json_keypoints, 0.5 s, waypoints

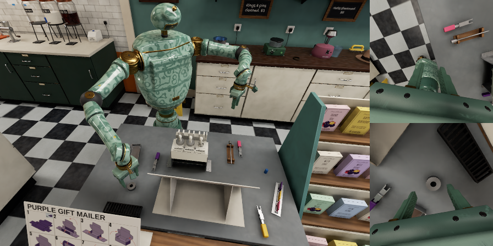R 466 -504 74, -1 0 -100, 26 -97 -1, 69. L 491 199 237, 0 -1 -100, 25 -97 0, 34. Base. Camera 1007 -582 858, -60 46 -66, 61 80 1
{"right": {"points": [467.2, -504.4, 194.1, 455.0, -460.8, 74.4, 478.0, -546.9, 73.9]}, "left": {"points": [491.9, 199.4, 357.4, 498.2, 172.7, 237.5, 484.5, 224.9, 237.3]}, "base": [0.0, 0.0, 0.000]}

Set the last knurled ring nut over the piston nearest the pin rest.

{"right": {"points": [464.9, -510.9, 136.3, 453.2, -466.1, 17.0, 476.2, -552.2, 15.7]}, "left": {"points": [491.9, 199.5, 357.4, 498.2, 172.8, 237.5, 484.6, 225.0, 237.3]}, "base": [0.2, -0.1, 0.000]}
